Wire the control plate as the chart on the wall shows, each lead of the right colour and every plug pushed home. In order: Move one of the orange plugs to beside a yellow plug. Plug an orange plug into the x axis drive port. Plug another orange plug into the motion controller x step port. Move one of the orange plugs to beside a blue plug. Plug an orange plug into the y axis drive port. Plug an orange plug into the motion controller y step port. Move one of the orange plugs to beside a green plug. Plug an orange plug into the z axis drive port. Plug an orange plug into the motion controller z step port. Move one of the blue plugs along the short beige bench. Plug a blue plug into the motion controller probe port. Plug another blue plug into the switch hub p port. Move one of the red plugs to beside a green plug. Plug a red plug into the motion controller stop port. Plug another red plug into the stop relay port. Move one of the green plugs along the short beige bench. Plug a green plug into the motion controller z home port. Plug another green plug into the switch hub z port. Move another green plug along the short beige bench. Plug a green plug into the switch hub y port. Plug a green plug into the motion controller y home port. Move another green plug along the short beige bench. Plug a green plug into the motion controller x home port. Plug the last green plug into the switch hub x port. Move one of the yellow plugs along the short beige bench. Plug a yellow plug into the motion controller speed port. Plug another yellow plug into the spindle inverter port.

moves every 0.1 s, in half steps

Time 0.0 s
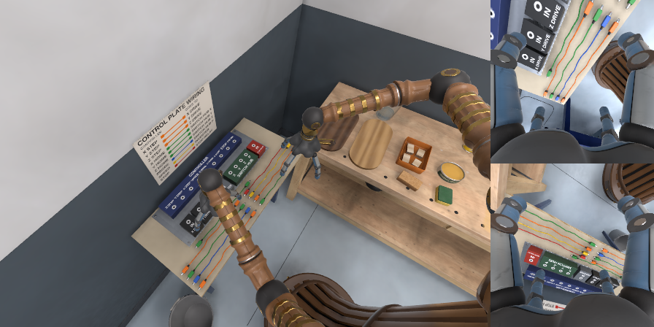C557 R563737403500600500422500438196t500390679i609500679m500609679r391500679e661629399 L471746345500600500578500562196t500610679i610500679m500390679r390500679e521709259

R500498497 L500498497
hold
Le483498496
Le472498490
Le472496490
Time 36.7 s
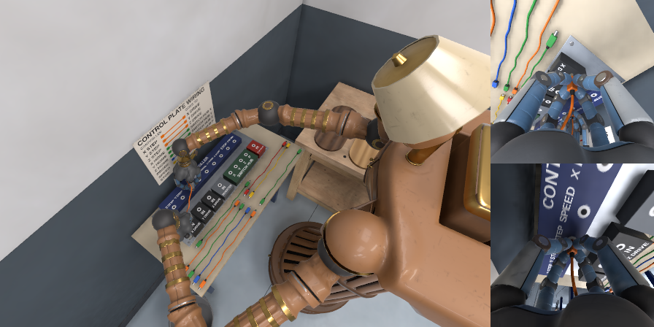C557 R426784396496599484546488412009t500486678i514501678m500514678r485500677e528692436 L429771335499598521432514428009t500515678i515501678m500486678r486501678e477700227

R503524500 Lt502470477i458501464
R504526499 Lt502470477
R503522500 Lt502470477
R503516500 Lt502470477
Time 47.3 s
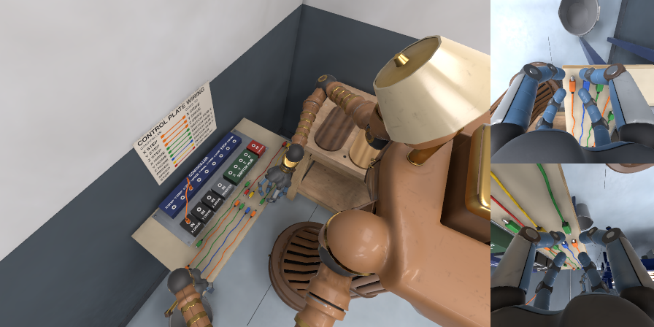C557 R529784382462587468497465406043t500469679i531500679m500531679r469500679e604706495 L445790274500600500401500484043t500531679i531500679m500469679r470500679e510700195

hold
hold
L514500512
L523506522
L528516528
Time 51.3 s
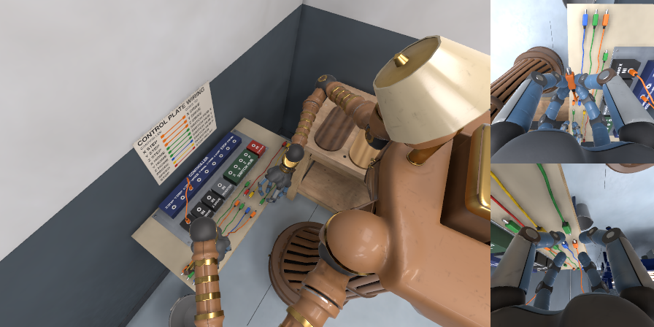C557 R529784382462587468497465406043t500469679i531500679m500531679r469500679e604706495 L470742304499600500401499484012t500517676i516494675m504485676r485506675e494678203

L550430563t501474481i466522473m490535472r534480472
L551434565
L554438567t501474482i466524473m489535472r534479472
L556442570t501474481i466525472r534478471e443454571
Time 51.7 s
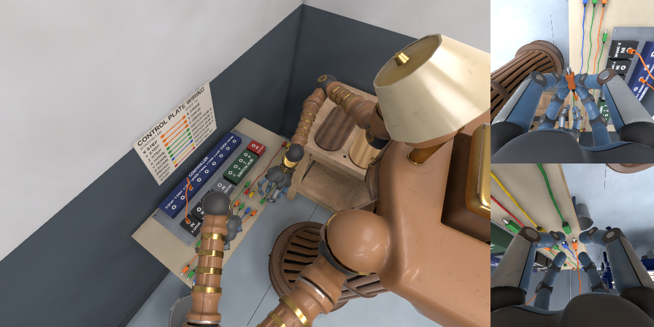C557 R529784382462587468497465406043t500469679i531500679m500531679r469500679e604706495 L481728317499600500401499484012t500517676i516494675m504485676r485506675e483668214

L558446572e446448577
L558450572t501474481i466526472m488535471r534477471e448452583
L558454569e454454589
L552460563t501474481r535476471e461460582
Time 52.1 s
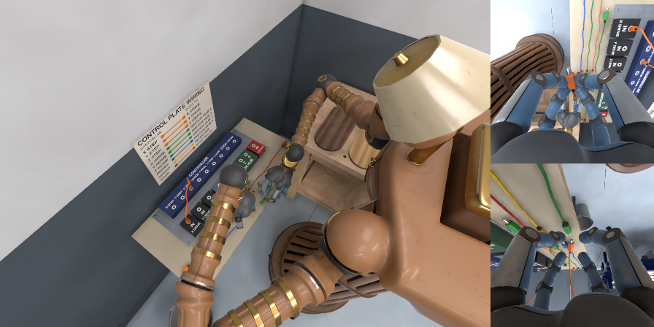C557 R529784382462587468497465406043t500469679i531500679m500531679r469500679e604706495 L493717333499600500401499484013t500517676i516494675m504485676r485505675e472656232

L544466554t501474481m487536471r535475471
L534474540t501474481
L522484524t502474481
L514490512t502474481m486536471
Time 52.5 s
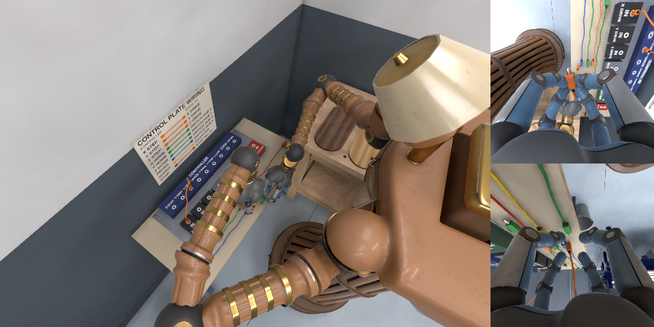C557 R529784382462587468497465406043t500469679i531500679m500531679r469500679e604706495 L500711342499600500401499484013t500517676i516494675m504485676r485505675e467650244

Lt502474481
Lt502474480
Lt502474480
Lt502474480m485536470
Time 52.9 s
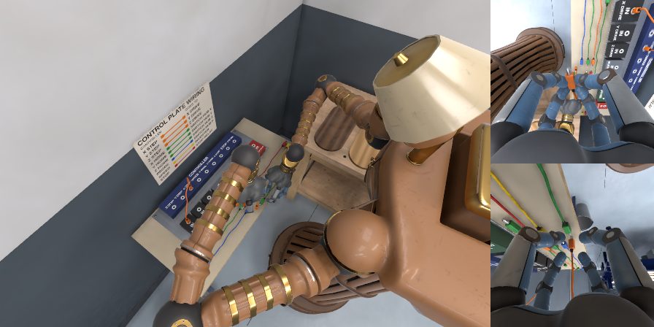C557 R529784382462587468497465406043t500469679i531500679m500531679r469500679e604706495 L501711342500600500401500484013t500517676i516494675m504485676r485505675e467650245

Lt502474481
Lt502474481
L501500499t502474481m484536470r535475470
Lt502474481
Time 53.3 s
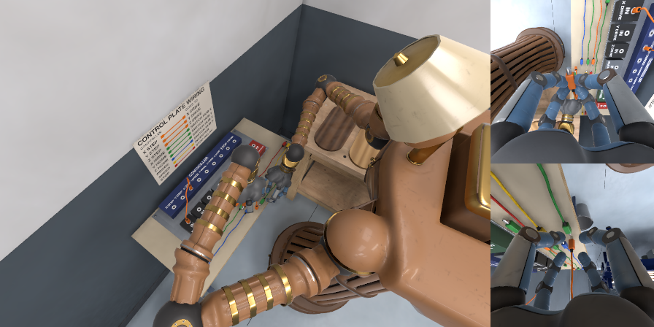C557 R529784382462587468497465406043t500469679i531500679m500531679r469500679e604706495 L500711342500600500401500484013t500517676i516494675m504485676r485505675e467650245

Lt502474481
Lt502474481
Lt502474481i467527473m483536470
R500500497 Lt502474481
R489510488 Lt502474481
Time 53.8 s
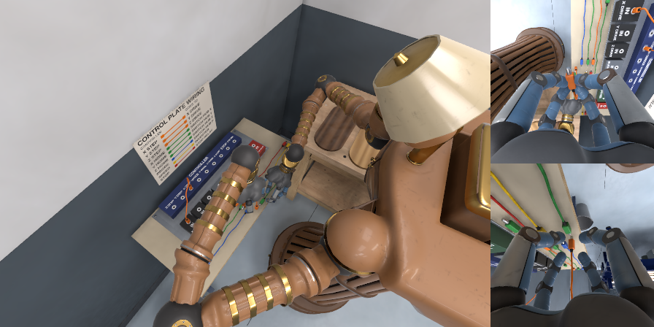C557 R528784382462587468497465406043t500469679i531500679m500531679r469500679e604706495 L500711342500600500401500484013t500517676i516494675m503485676r485505675e467650244

R474520478 Lt502474481
R463526469 Lt502474481m482536470
R458530466 Lt503474481
R460528469 Lt503473481
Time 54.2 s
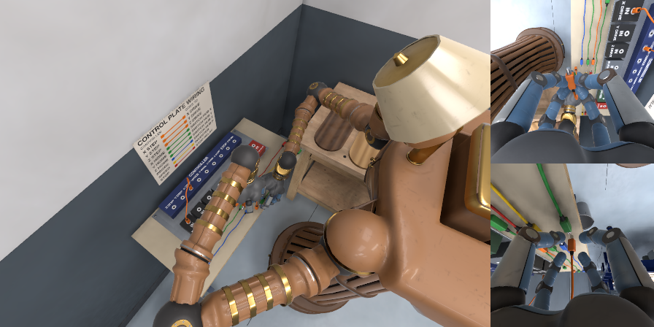C557 R519791375462587468497465406043t500469679i531500679m500531679r469500679e594713490 L500711342500600500401500484013t500517676i516494675m503485676r485505675e467650244

R466524472 Lt503473480
R477518478 Lt503474480m481536469
R488512487 Lt503474481
R497504494 L503498500t503474481
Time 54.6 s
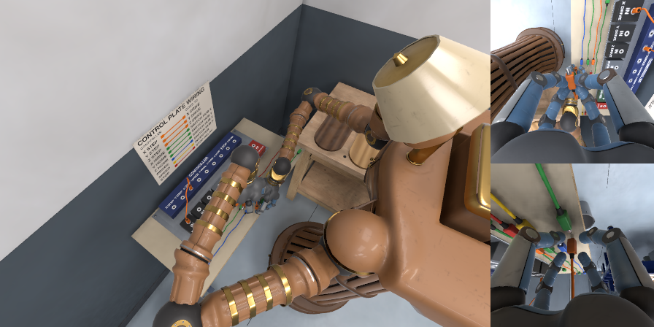C557 R514795371462587468497465406043t500469679i531500679m500531679r469500679e588717485 L500711342500600500401500484013t500517676i516494675m503485676r485505675e467650244

R501500499 Lt503473480
Lt503473480
Lt503473481m480536469
Lt503474481
Lt503474481i468527474
Lt503474481
R500500500 Lt503473480
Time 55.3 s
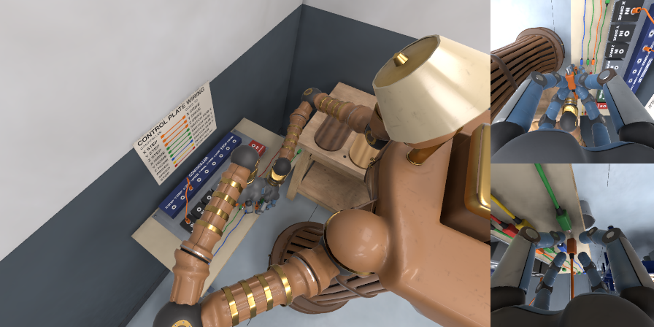C557 R514795371462587468497465406043t500469679i531500679m500531679r469500679e587718485 L500711342500600500401500484013t500517676i516494675m503485676r484505675e467650244

Lt503473480m479536469
Lt503473481
Lt503473481
Lt503473481
Rt500505500i496500500m500495500r504500500 Lt503473480
Lt503473480
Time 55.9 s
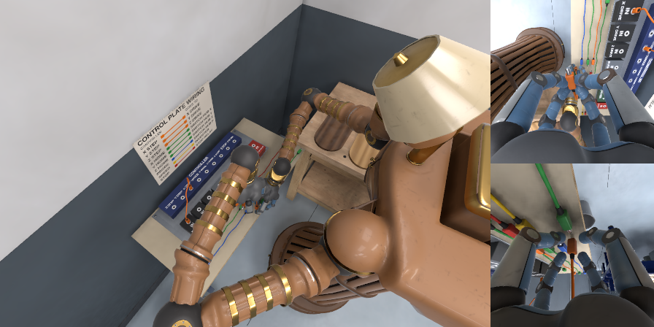C557 R514795371462587468497465406038t500471679i529500679m500529679r470500679e587718485 L500711342500600500401500484013t500517676i516494675m503485676r484505675e467650244

Rt500505500i495500500m500495500r505500500 Lt503473480
Rt500505500i495500500m500495500r505500500 Lt503473480
Rt500505500i495500500m500495500r505500500 Lt503473480
Rt500505500i495500500m500495500r505500500 Lt503473480
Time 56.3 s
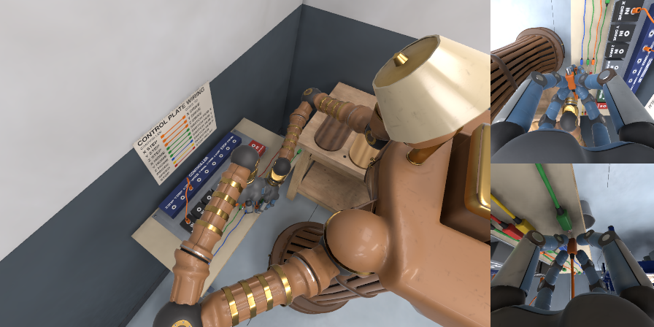C557 R514795371462587468497465406026t500477679i524500679m500523679r476500679e587718485 L500711342500600500401500484013t500517676i516494675m503485676r484505675e467650244

Rt500505500i495500500m500495500r505500500 Lt503473480
Rt500505500i495500500m500495500r505500500 Lt503473480
Rt500505500i495500500m500494500r505500500 Lt503473480
Rt500505500i495500500m500494500r505500500 Lt504473480
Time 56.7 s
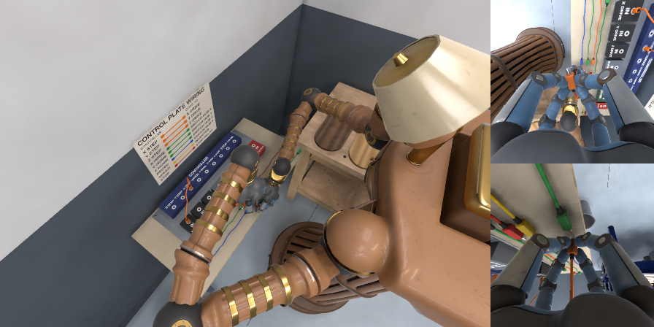C557 R514795371462587468497465406016t500483679i519500679m500518680r481500679e587718485 L500711342500600500401500484013t500517676i516494675m503485676r484505675e467650244

Rt500501500i494500500m500499500r506500500 Lt504473480
Rt500501499i498500499m500497498r502500499 Lt504473480
Rt500513493i482500489m500480488r518500489 Lt504473480
Rt500524484i467500475m500464474r533500475 Lt504473480
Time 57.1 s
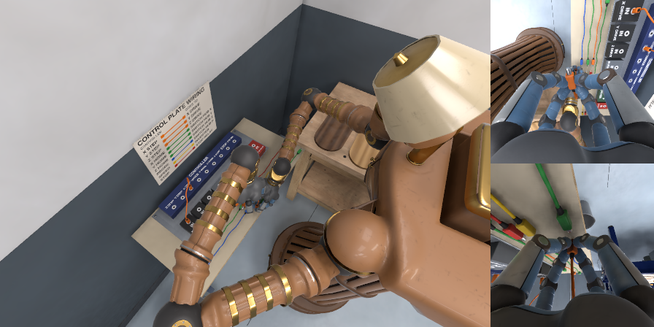C557 R514795371462587468497465406011t500485678i516500679m500515679r485500678e587718485 L500711342500600500401500484013t500517676i516494675m503485676r484505675e467650244

Rt500531477i457500464m500456464r542500465 Lt504473480
Lt504473480
Rt500529479i459500466m499458466r540500468 Lt504473480
Lt504473480m478536469
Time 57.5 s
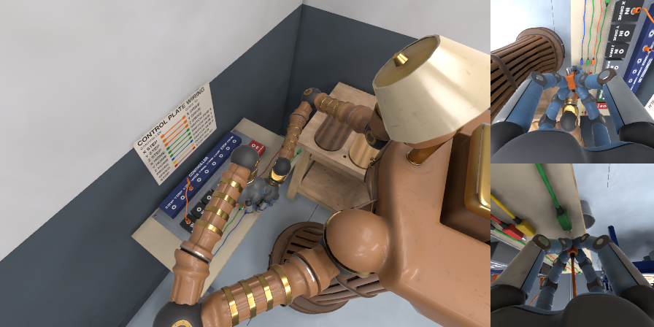C557 R514795371462587468497465406009t500486678i515500678m500515678r486500677e587718485 L500711342500600500401500484013t500517676i516494675m503485676r484505675e467650244

R504492502 L500510500501498499500t504473480
R506480503 L497526500506498495500t504473480
R504462504500498500500 L490552498512500492500t504473480e504568463
R504442507 L482580498517500489500t504473480e514594444
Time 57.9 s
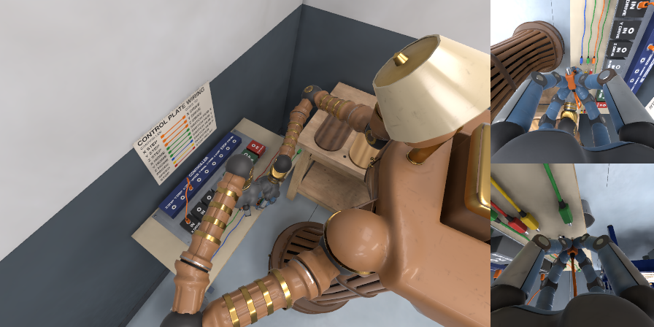C557 R515789372462587468498465406009t500486678i515500678m500515678r486500677e587715486 L498720343505600506402506484013t500517676i516493675m503485676r484505675e467658240

R501428510501496499500 L479598498520500487500t504473480e522618439
R494420511500490500500 L479602500522500485500t504473480e532626441
R487418509500488500500 L480604505520500487500t504473480e538622444
R484416506500488500500 L483604508520500490500t504473480e543618455
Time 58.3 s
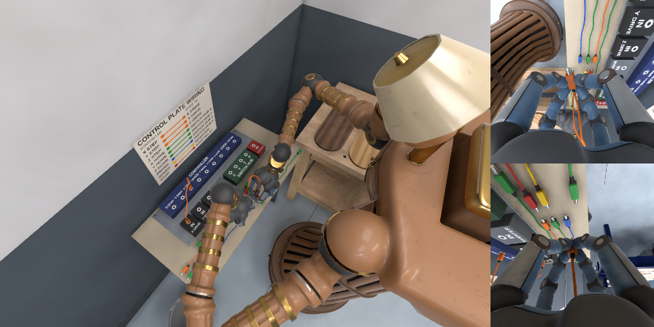C557 R513771374464587466504465406009t500486678i515500678m500515678r486500677e585700490 L493743344517596521403520486013t500517676i516493675m503485676r484505675e474684227

R483416502500488500500 L484604512520500490500t504473480e545610464
R480418499500488500500 L485602514517498489500t504473480
R479418495499488501500e480426499 L485602516516498491500t504473480
R478418493497490500500 L486604521514500492500t504473480
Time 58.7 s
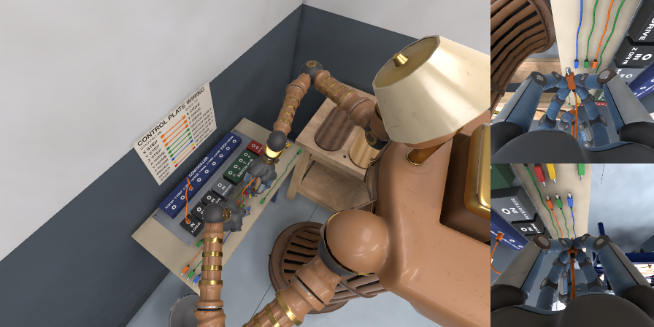C557 R508753373467587463512465407009t500486678i515500678m500515678r486500677e580683491 L490766347525591533405531489013t500517676i516493675m502485676r484505675e484707221

R476420492499490499500 L490602525513500493500t504473480
R478420491500490500500 L495600527512498495500t504473480i468527474
R479422489499490501500 L499590523509498498500t504473480e522556515
R478428488499490501500 L503578519t504472479e514540515
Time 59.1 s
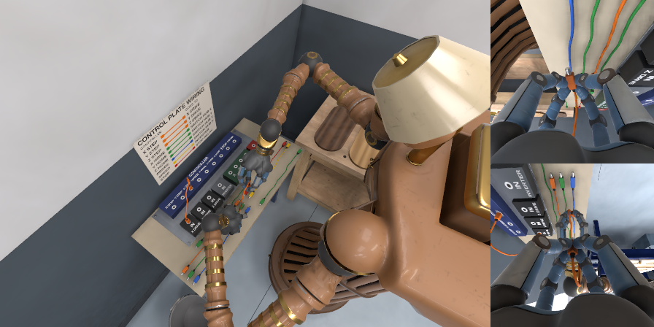C557 R502736371470587461519465408009t500486678i515500678m501515678r486500677e576671489 L489788353530587540407536491013t500517676i516493675m502485676r484505676e490723223

R482442489i459500465m498458466r539499468 L505556512501498501500t504472479e508528514
R489460494500496500500 L505534506t504473479
R496478496 L504516502t504473479
R501492499 Lt504473479
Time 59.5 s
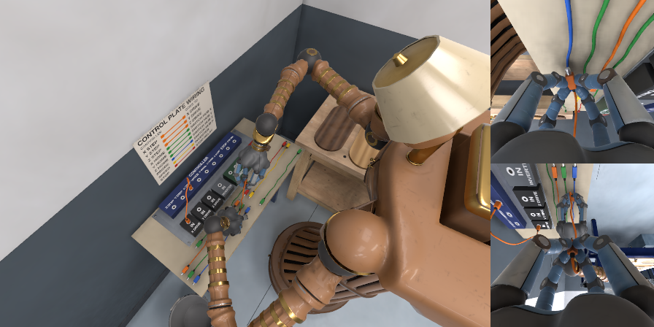C557 R500728369471587460522465409009t500486678i515500678m500515678r486500677e573666487 L489795354529587541407536491013t500517676i516493675m502485676r484505676e492728224

R503498503499500501500 Lt504473480
R503498503 Lt504473480
Lt504472480
Lt503474481i468525475m481536470r536477471
Lt502487492i482511489m489519488r521491487
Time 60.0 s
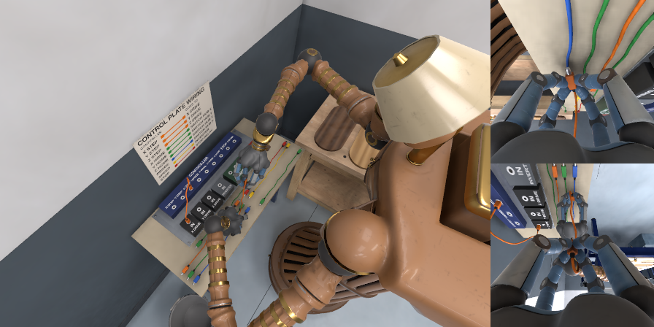C557 R500728369471587460522465409009t500486678i515500678m500515678r486500677e573666487 L489794354529587541407535491013t500517676i516493675m502485676r484505676e492728224

Ri459500466m500457465r540500467 Lt500501500i499500500m500501500r501500500
Li501500500m500499500r499500500
Lt500501500i502500500m500498500r498498500
Lt500501499i501501499m499498499
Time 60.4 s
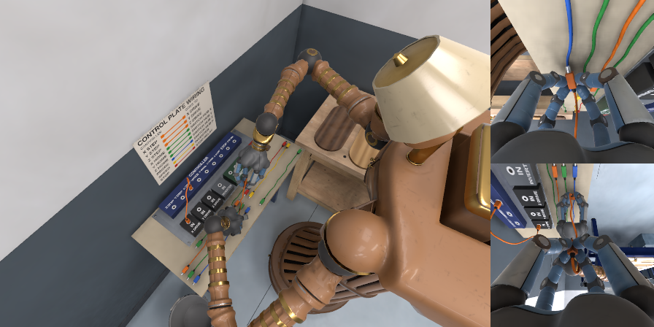C557 R500728369471587460522465409009t500486678i515500678m501515678r486500677e573666487 L489794354529587541407535491018t500520677i519492676m503482677r482506676e492728224

Lt500502499i502501499m499498499r497499500
Lt500509501i510504501m498488501r489497501
Lt500512502i513505503m498487502r488496502
Li511506503r490496502
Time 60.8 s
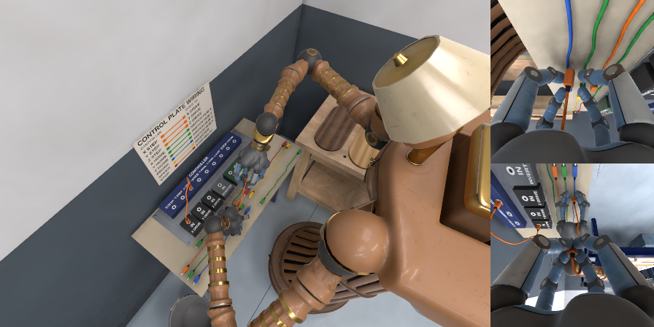C557 R500728369471587460522465409009t500486678i515500678m501515678r486500677e573666487 L489795354529587541407535491039t500530678i528497677m501472677r472502677e492728224

Lt500503501i505504502m499495502r495497502
Lt500500501
Li500501501
hold
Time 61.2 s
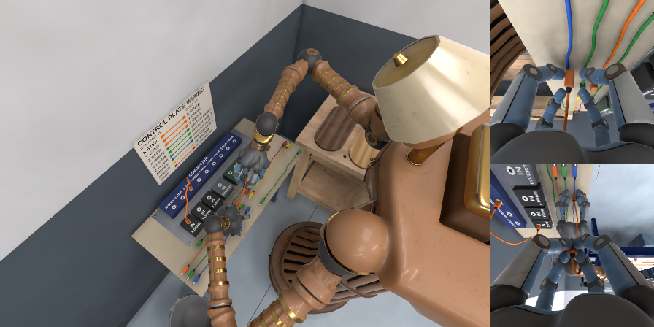C557 R500728369471587460522465409009t500486678i515500678m501515678r486500677e573666487 L489795354529587541407535491043t500531679i531500679m500469679r469500679e492728224

hold
L503498500500502500500
L501498499497510503500
L500498497494520505500
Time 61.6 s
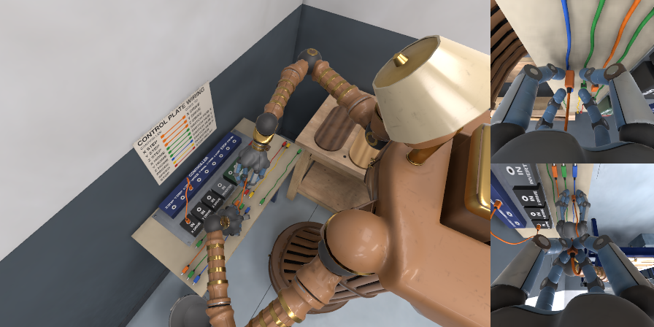C557 R500728369471587460522465409009t500486678i515500678m501515678r486500677e573666487 L489794354530587539406535494043t500531679i531500679m500469679r469500679e491727225

L499498496493530507500
L497498494491534508500
L497500494491536508500
L500498494493534510500
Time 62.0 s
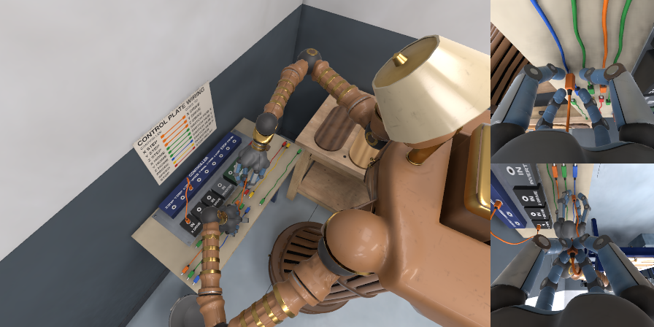C557 R500728370471587460522465409009t500486678i515500678m501515678r486500677e573666487 L488795352533591524406529518043t500531679i531500679m500469679r469500679e482720232

L500498494494526508500
R504498499 L502498496494518505500
L501498499
hold
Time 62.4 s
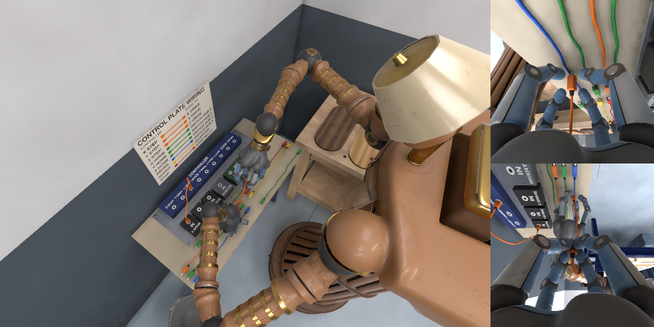C557 R500728369471587460522465409009t500486678i515500678m501515678r486500677e573666487 L488795351532593518408527528043t500531679i531500679m500469679r469500679e478717236

L503498500501500501500
hold
L503498500500500500500
hold
